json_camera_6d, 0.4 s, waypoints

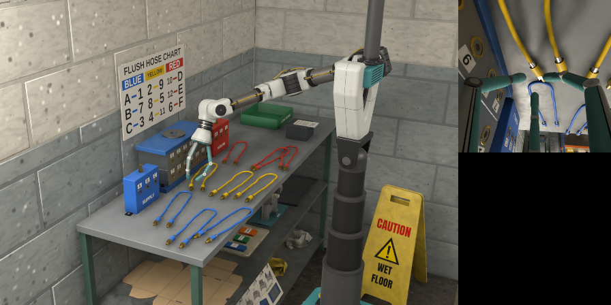R -155 100 2325, -26 97 0, 58 15 -80, 34, tips 0 -23 200, 20 12 200, -20 12 200. Base. Camera 1027, 1 -93 -38
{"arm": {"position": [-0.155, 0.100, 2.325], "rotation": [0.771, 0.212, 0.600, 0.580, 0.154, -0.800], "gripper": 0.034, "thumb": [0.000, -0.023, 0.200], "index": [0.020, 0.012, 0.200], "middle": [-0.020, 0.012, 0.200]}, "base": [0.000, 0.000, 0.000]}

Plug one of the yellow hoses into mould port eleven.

{"arm": {"position": [-0.158, 0.133, 2.337], "rotation": [0.757, 0.226, 0.613, 0.591, 0.161, -0.790], "gripper": 0.021, "thumb": [0.000, -0.020, 0.200], "index": [0.017, 0.010, 0.200], "middle": [-0.017, 0.010, 0.200]}, "base": [0.000, 0.000, 0.000]}
